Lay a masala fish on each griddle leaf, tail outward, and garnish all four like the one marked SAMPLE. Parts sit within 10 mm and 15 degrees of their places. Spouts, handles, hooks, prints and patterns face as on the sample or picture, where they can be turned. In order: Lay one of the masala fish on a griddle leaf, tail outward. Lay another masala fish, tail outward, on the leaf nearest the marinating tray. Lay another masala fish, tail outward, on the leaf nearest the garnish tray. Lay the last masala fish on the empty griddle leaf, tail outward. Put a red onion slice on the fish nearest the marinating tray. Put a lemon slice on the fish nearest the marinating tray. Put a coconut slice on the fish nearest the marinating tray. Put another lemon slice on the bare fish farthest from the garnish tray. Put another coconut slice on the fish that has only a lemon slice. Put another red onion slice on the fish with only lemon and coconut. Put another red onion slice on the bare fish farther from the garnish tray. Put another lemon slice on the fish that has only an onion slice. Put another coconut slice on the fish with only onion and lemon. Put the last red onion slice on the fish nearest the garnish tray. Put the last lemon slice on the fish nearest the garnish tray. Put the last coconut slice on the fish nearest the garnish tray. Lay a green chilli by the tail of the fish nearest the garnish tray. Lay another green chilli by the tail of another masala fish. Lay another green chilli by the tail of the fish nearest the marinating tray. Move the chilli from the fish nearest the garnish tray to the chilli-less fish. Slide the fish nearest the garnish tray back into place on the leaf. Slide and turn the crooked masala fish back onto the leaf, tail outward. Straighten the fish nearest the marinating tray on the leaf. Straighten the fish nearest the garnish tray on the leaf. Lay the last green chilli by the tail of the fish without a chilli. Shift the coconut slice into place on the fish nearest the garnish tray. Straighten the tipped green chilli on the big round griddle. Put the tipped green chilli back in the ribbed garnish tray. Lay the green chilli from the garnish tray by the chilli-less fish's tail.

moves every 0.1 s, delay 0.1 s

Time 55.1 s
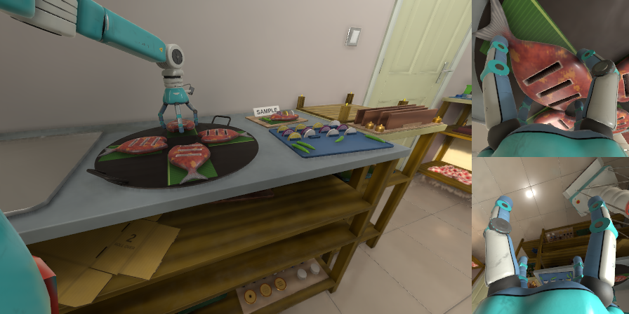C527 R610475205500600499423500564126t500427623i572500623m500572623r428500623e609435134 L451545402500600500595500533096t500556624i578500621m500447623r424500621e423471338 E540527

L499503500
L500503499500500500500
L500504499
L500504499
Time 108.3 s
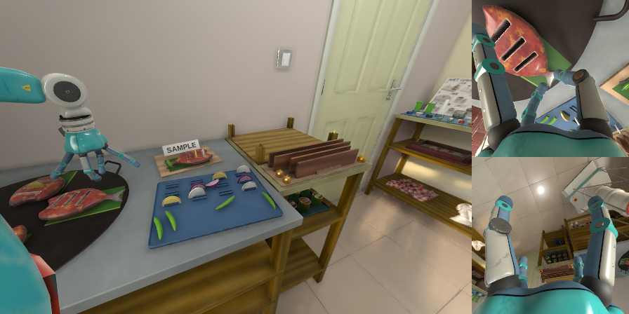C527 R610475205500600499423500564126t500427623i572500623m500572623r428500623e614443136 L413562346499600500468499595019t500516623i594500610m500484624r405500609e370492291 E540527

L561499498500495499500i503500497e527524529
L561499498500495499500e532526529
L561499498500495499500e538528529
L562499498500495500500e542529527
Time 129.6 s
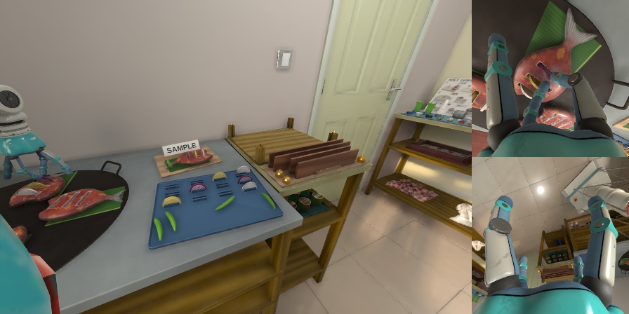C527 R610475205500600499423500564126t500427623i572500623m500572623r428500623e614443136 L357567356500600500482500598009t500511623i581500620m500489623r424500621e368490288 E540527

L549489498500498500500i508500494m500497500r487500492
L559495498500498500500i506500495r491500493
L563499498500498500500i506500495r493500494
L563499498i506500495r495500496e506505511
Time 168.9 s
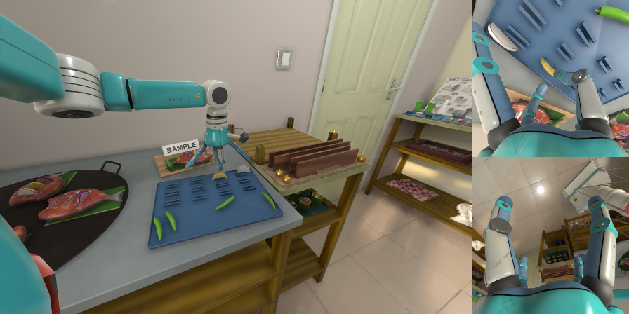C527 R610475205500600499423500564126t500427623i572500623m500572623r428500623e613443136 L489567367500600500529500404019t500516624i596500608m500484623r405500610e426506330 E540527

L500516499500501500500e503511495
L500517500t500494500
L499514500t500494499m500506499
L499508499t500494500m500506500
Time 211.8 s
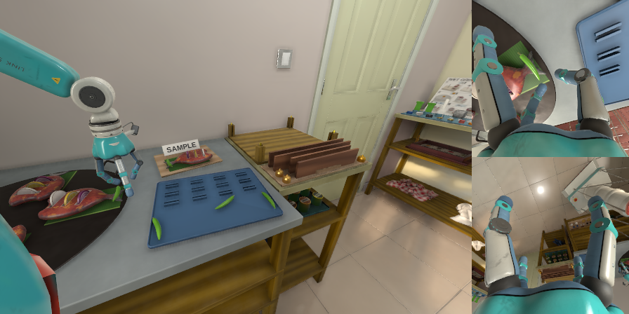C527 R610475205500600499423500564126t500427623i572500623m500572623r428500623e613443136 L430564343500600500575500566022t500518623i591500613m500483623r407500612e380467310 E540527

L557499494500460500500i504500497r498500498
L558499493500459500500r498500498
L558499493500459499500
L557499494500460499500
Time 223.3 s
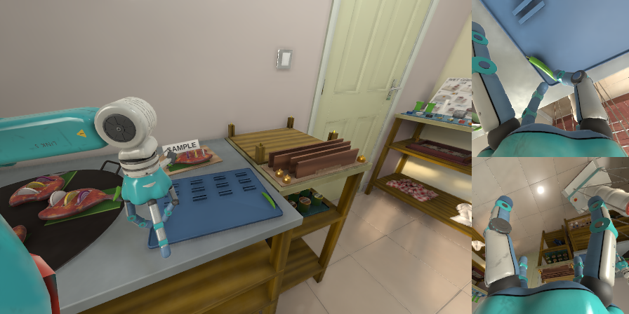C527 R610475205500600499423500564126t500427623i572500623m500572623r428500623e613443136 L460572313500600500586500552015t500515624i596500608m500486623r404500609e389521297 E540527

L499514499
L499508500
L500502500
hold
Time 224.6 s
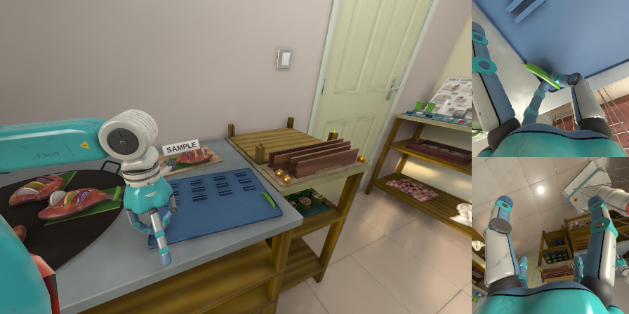C527 R610475205500600499423500564126t500427623i572500623m500572623r428500623e613443136 L460574313500600500585500552006t500510623i596500608m500490623r404500609e389521297 E540527

L465483520500479500500t500497499i495500504m500504498r505500504e477482487
L453492528500472500500i495500504r505500504e473482479
L447497532500467500500i496500503
L445498533501465500500t500496498i496500503
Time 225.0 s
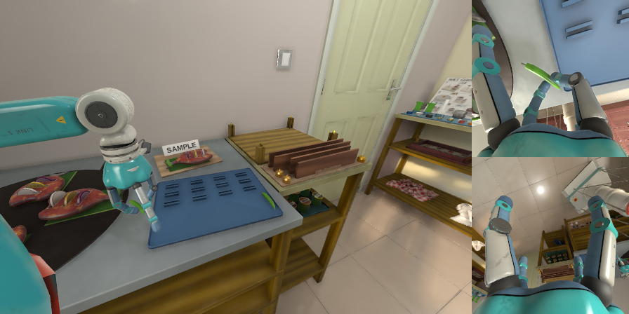C527 R610475205500600499423500564126t500427623i572500623m500572623r428500623e613443136 L445567322500600500566500575006t500510623i591500613m500490623r410500614e380514291 E540527

L444499531501465500500i496500503r499500499
L442499528500465500500i496500503r499500499
L440499523500466500500t500495498i496500503m500507497
L438499516500466501500t500496498m500505497r501500501e493500479
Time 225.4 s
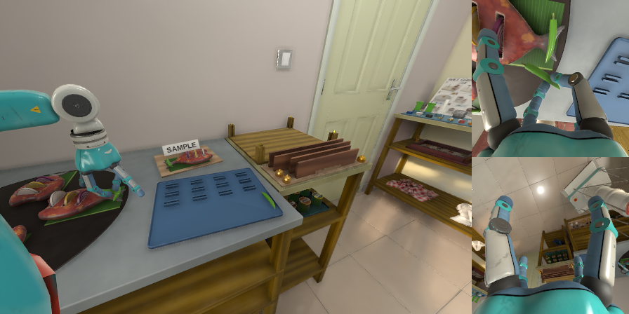C527 R610475205500600499423500564126t500427623i572500623m500572623r428500623e613443136 L417567337501600500511500599006t500510623i586500616m500490623r412500615e372509280 E540527

L436499507501465501500r503500502
L436499499501465500500t500496498m500507497r502500502
L437499490500466500500t500495497i498500501m500508496
L437499483500466501500t500496498m500507497r502500501
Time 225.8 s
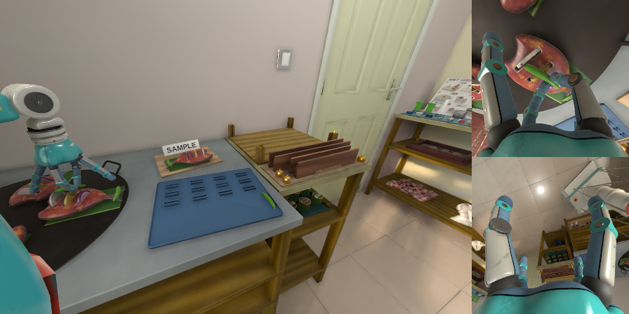C527 R610475205500600499423500564126t500427623i572500623m500572623r428500623e613443136 L393567340501600500464500593006t500509623i584500618m500490623r413500616e369509272 E540527

L440499477500465501500m500505497r500500499
L442499473500465500500t500497498r499500499
L443499470500466500500i501500499r501500500e499501472
L443499468500466501500r502500501e500501476
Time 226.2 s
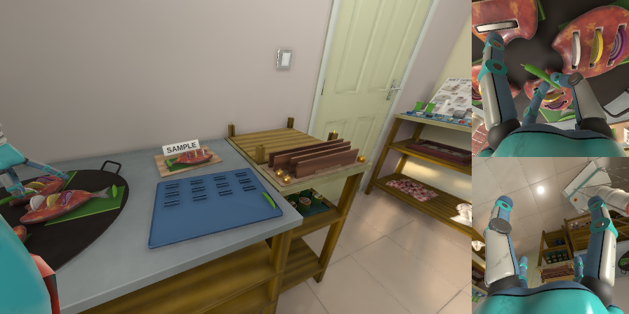C527 R610475205500600499423500564126t500427623i572500623m500572623r428500623e613443136 L365567331500600500421500562006t500509623i582500619m500490623r414500616e367507259 E540527

L444499468500465501500e500499481
L445499469500465500500
L446500469500466500500
L449501471500469500500
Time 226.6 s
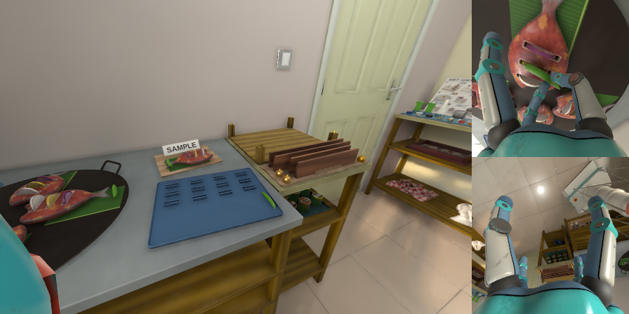C527 R610475205500600499423500564126t500427623i572500623m500572623r428500623e613443136 L337566315500600500400500506006t500510623i583500618m500490622r416500617e367506250 E540527

L458505476500474500500t500496498i501500500
L469510483500479501500m500505498
L483513491500485501500
L494512497500490501500
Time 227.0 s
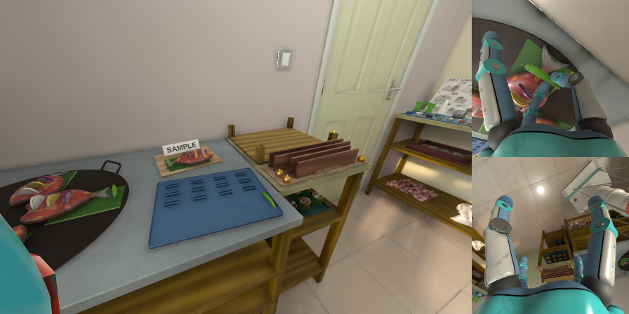C527 R610475205500600499423500564126t500427623i572500623m500572623r428500623e613443136 L321569306500600500404500472006t500510623i584500618m500490622r416500617e366506251 E540527

L499507500
hold
hold
L501499500
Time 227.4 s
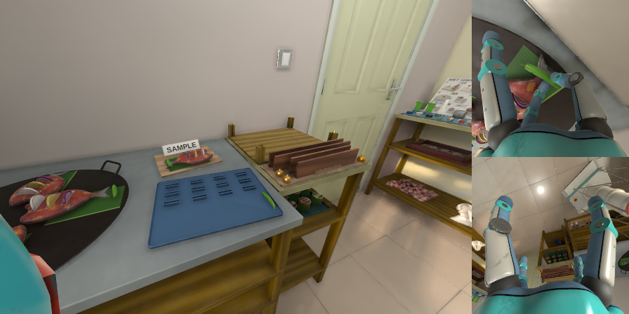C527 R610475205500600499423500564126t500427623i572500623m500572623r428500623e613443136 L319573305500600500407500463006t500510622i584500618m500490623r416500617e367507252 E540527

hold
L500501501
L500503502500501499500
L500504502
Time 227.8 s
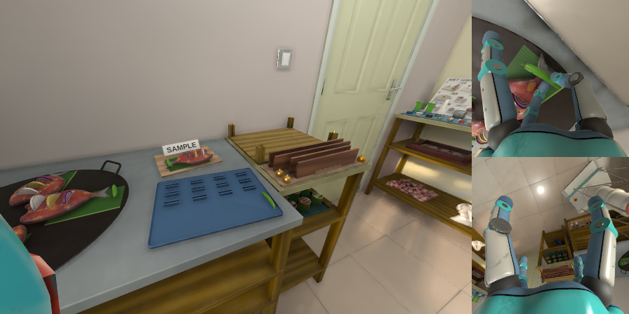C527 R610475205500600499423500564126t500427623i572500623m500572623r428500623e613443136 L320573306499600500407500463006t500510622i584500618m500490623r416500617e367507252 E540527

L500504501500501500500
L500504500
hold
hold
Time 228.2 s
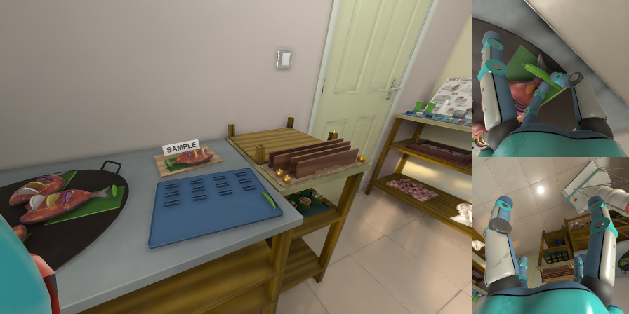C527 R610475205500600499423500564126t500427623i572500623m500572623r428500623e613443136 L320576306500600500407500465006t500510622i584500618m500490623r416500617e367508254 E540527

hold
L500498500t500498499m500504498
Lt500499500m500501500
L500498500t500501500m500499500
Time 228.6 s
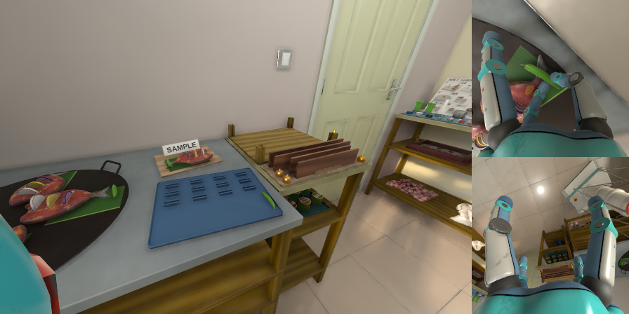C527 R610475205500600499423500564126t500427623i572500623m500572623r428500623e613443136 L320576306500600500407500465006t500510623i584500618m500490623r416500617e367508254 E540527

L500496500t500502500m500497500
L500488500t500504500m500496500e500499498
L501479500500501500500
L508473503499508500500t500503500i504500497m500497500r495500497
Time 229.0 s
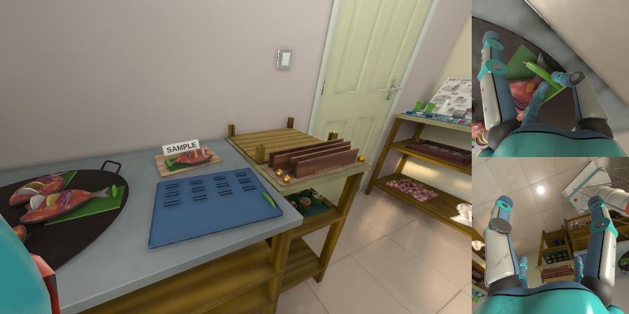C527 R610475205500600499423500564126t500427623i572500623m500572623r428500623e613443136 L320572306500600500406500465012t500513623i584500618m500487623r416500617e367507252 E540527

L517471508499517500500t500502500i508500494m500498500r492500495
L530480514500528500500i510500493m500498500r491500494
L541492519500537500500i508500494r492500494
L546498521500540500500t500501500i505500496
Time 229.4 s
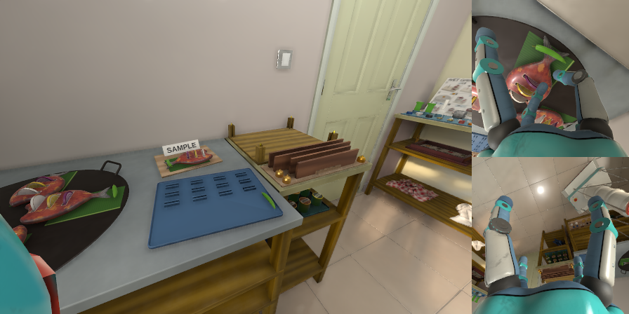C527 R610475205500600499423500564126t500427623i572500623m500572623r428500623e613443136 L327563310500600500401500489017t500515623i590500613m500485623r409500613e366504249 E540527

L546499522500540500500i503500497r497500497e501503502
L546499522500541499500i502500498
L547499522500541499500r499500499
L546499522500540500500
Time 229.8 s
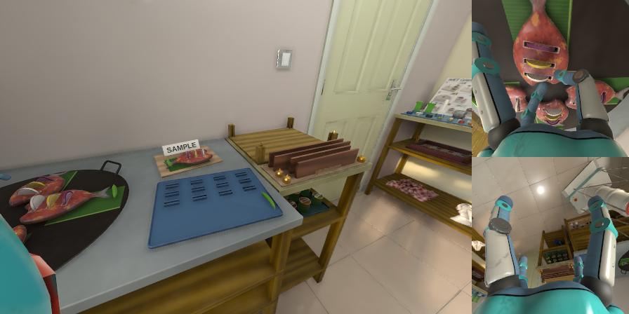C527 R610475205500600499423500564126t500427623i572500623m500572623r428500623e613443136 L351563320500600500417500556019t500516623i596500609m500484623r405500609e365503251 E540527

L546499522500540500500
L546499522500541499500
L546499522500541499500e500499524
L546499522500540500500e502500527
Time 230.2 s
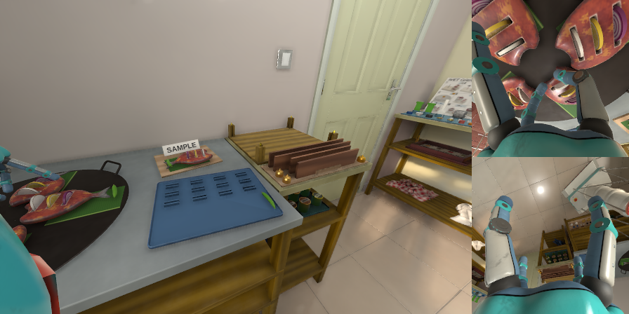C527 R610475205500600499423500564126t500427623i572500623m500572623r428500623e613443136 L371563330500600500467500594019t500516623i596500609m500484623r404500609e365502260 E540527

L547499522500540500500e503499531
L547499522500540500500
L546499521500541499500
L546499521500541499500
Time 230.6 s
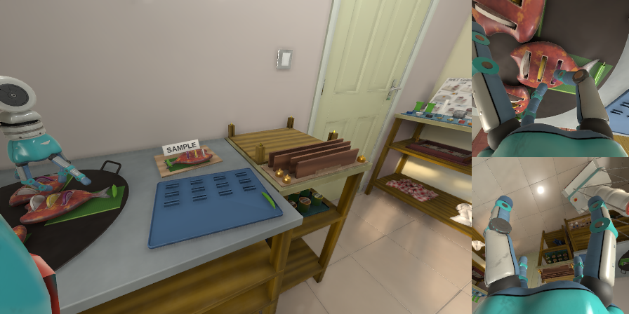C527 R610475205500600499423500564126t500427623i572500623m500572623r428500623e613443136 L390563338499600500520500598019t500516623i596500609m500484623r404500609e366501271 E540527

L544501521500539500500
L536507517500534500500
L525513512500528499500
L513514506500520499500e508508510
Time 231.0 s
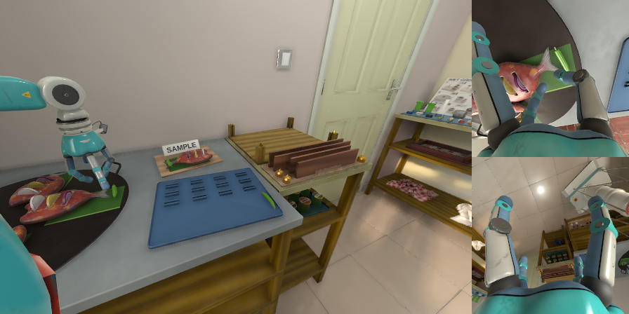C527 R610475205500600499423500564126t500427623i572500623m500572623r428500623e613443136 L410566347500600499575501566019t500516623i596500609m500484623r404500609e371500289 E540527

L504511502501512500500
L500506500500505500500
hold
L499499499500500500500
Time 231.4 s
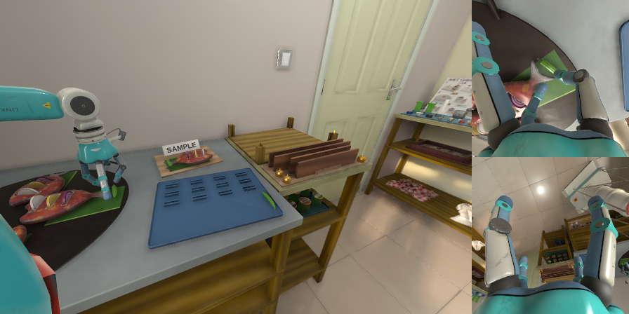C527 R610475205500600499423500564126t500427623i572500623m500572623r428500623e613443136 L412570349500600499585500553019t500516623i596500609m500484623r404500609e373502290 E540527

hold
hold
R500501500 L500498500
R500504500e502508501 Le499503500
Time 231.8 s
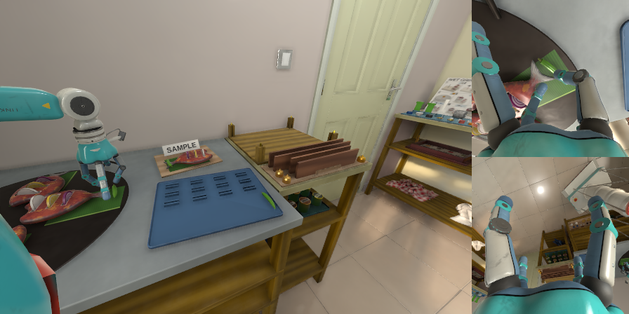C527 R610475205500600499423500564126t500427623i572500623m500572623r428500623e613443136 L412570348500600500585501553019t500516623i596500609m500484623r404500609e373502290 E540527

R500507499e503514502 Le498505500
R500509499e502516502 Le497506500
R499512500e502517502 Le497507500
R499515500e503520502 L500498500e497508500
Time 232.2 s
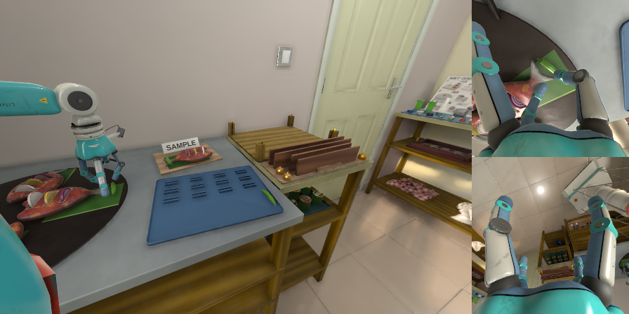C527 R610475205500600499423500564126t500427623i572500623m500572623r428500623e614444137 L412566348500600500585500553019t500516623i596500609m500484623r404500609e372500290 E540527

R500517500e503521502 Le497508500
R500518500e502521501 Le497509500
R500518500e501522501 L500498500e497509500
R500519500e502523501 Le497510500
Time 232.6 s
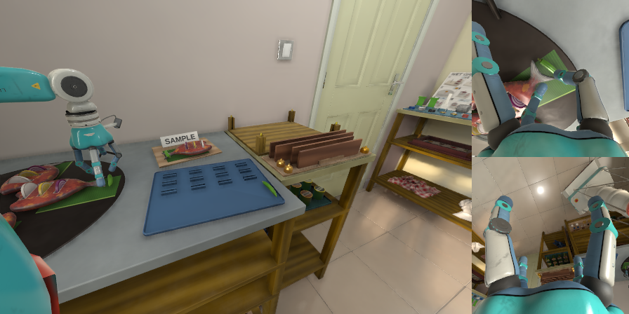C527 R610476205500600499423500564126t500427623i572500623m500572623r428500623e615446137 L412559348500600500585500553019t500516623i596500609m500484623r404500609e371497290 E540527

R500519500e502523501 Le498511500
R500518499e502522501 Le498511500
R499516499e502521501 Le498510500
R499514500e502520502 Le498510500
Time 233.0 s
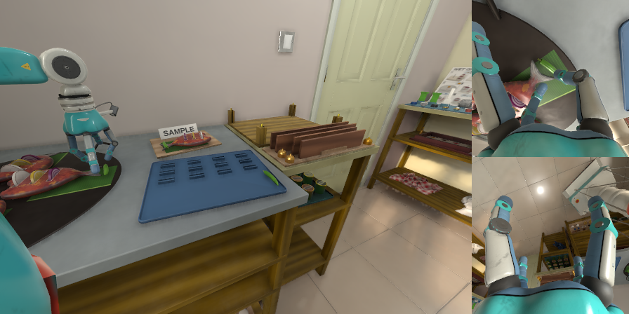C527 R610476205500600499423500564126t500427623i572500623m500572623r428500623e616447138 L412550348500600500585501553019t500516623i596500609m500484623r404500609e370493290 E540527

R500512500e502520503 Le498511500
R500509500e502517503 L500500500e499509500
R499506500e502512502 Le500505500
R499504499e502508501
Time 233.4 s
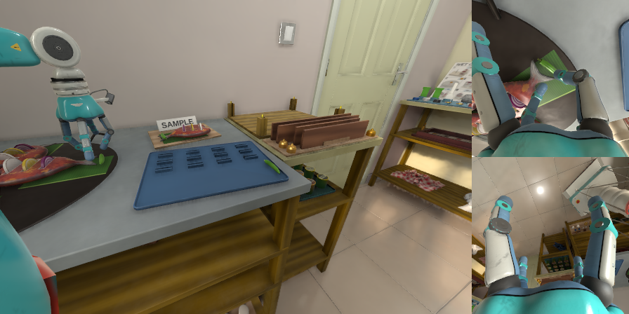C527 R610474205500600499423500564126t500427623i572500623m500572623r428500623e617448139 L412543348500600500585500553019t500516623i596500609m500484623r404500609e369489290 E540527

hold
hold
R500499500
hold
hold
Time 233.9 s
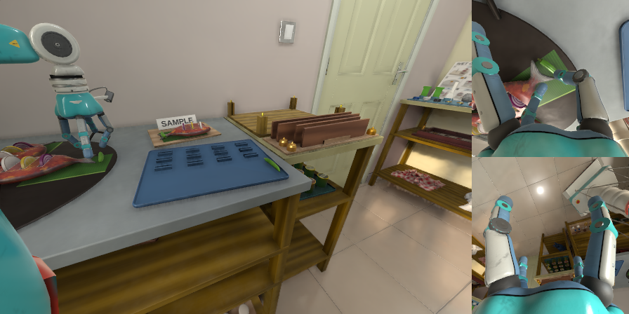C527 R610475205500600499423500564126t500427623i572500623m500572623r428500623e617449139 L412542348499600500585501553019t500516623i596500609m500484623r404500609e369489291 E540527

L503502502501503499500
L505506504501505499500
L503510503
L501512501
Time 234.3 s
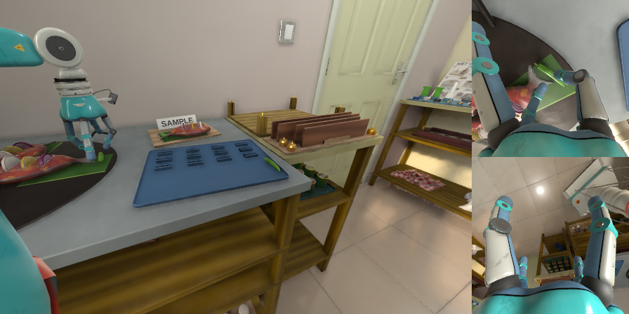C527 R610475205500600499423500564126t500427623i572500623m500572623r428500623e617449139 L413544349500600500587500550019t500516623i596500609m500484623r404500609e369490291 E540527

L500512500
L500510499
L500506499
hold
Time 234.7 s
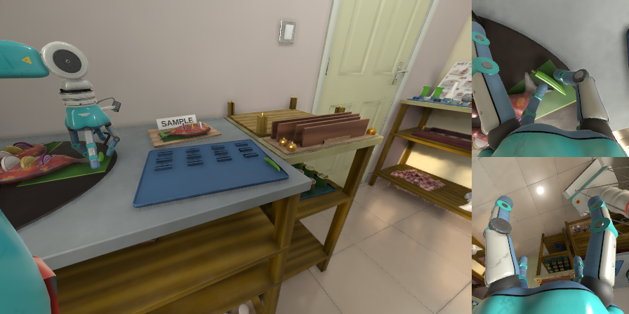C527 R610475205500600499423500564126t500427623i572500623m500572623r428500623e617449139 L413549350500600500587499550018t500516623i596500609m500485623r404500609e370491291 E540527

hold
L499501500t500496500m500498501
hold
L499501500t500495500m500498501
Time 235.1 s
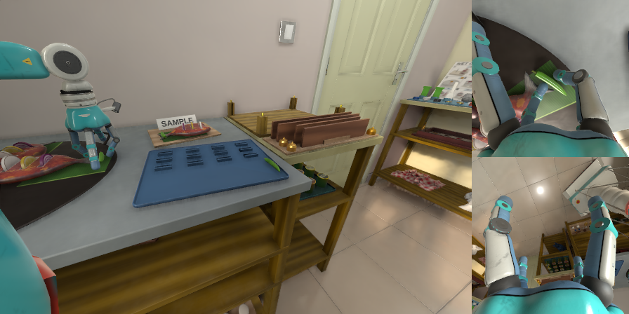C527 R610475205500600499423500564126t500427623i572500623m500572623r428500623e617449139 L413549350500600500587500550015t500513623i596500609m500485622r404500609e370492291 E540527

L499500500t500495500
L499492500t500496500
L499483500t500495500
L496472501500498500500t500495500
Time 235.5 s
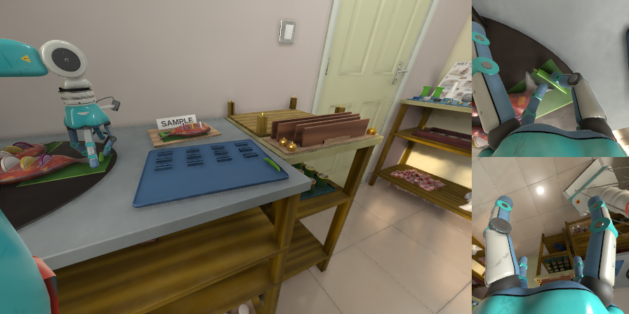C527 R610475205500600499423500564126t500427623i572500623m500572623r428500623e617449139 L413546350500600500587499550011t500508623i596500609m500484623r404500609e370490291 E540527

L489467503500494500500t500495500
L471474509500484500500t500499500m500502500
L454485515500474500500t500497498i499500501m500508497r502500501
L446494517500469499500t500498500i501500500m500503500r500500499
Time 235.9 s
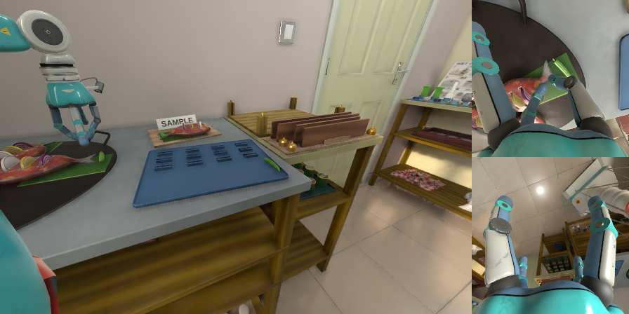C527 R610475205500600499423500564126t500427623i572500623m500572623r428500623e617449139 L404536353500600500577500564007t500505623i596500609m500484623r404500609e368487290 E540527

L445498518500469499500m500504500r499500499
L445499518500470500500m500502501
L445499518500470501500m500504500
L445499518500469501500m500504500
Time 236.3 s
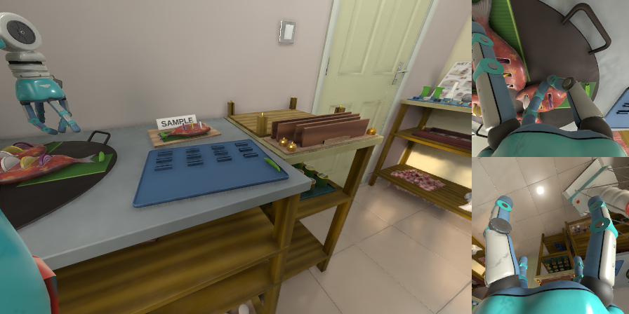C527 R610475205500600499423500564126t500427623i572500623m500572623r428500623e617449139 L379535361501600500539499592000t500502623i595500609m500489623r403500608e368487289 E540527

L446500518500469500500m500505500
L449501517500472500500m500505500
L453502516500474501500m500505500
L462509512500476501500t500498499i501500499m500503498
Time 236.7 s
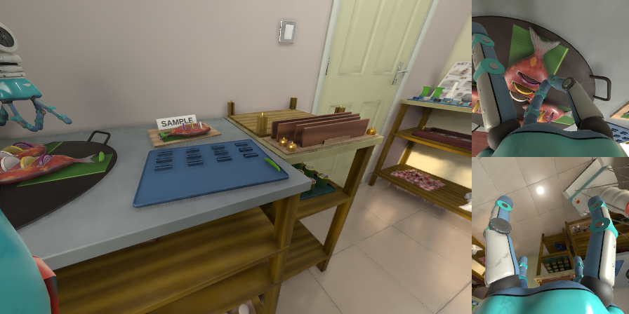C527 R610475205500600499423500564126t500427623i572500623m500572623r428500623e617449139 L356536369501600500495500600000t500503624i595500610m500492624r403500608e371484297 E540527

L475520507500478501500t500495497i499500500m500506496r503500503
L487523504500483500500i498500502m500506496r504500504
L495518502500489500500i498500502r505500504
L499511500500494501500t500496498i499500501r504500503
